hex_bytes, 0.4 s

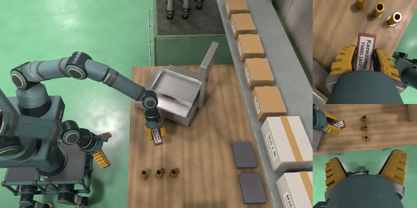R -204 995 502, 57 82 4, 6 0 -100, 87. L -14 1156 667, 13 89 -43, -95 0 -30, 38. Camera 1271, -1 80 59, 100 1 0

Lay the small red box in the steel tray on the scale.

8008008008008008000026375AD50799D7EE4DE9B6
